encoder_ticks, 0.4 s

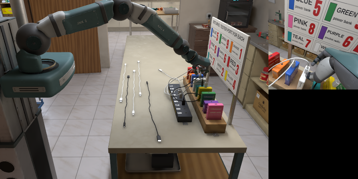R joints -24 68 61 3 34, 770 347 167, 10 41 -91, 99 -5 9, 15, tips 15 26 124, 15 69 126, 7 43 71. Torso joints 800. Base. Camera 441 -782 639, -3 89 -45, 100 2 -1
1777,2827,2737,2082,2433,15,15,26,124,15,69,126,7,43,71,800,0,0,2048

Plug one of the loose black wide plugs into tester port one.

1806,2668,2943,2058,2361,14,15,26,124,15,68,126,7,43,74,800,0,0,2048
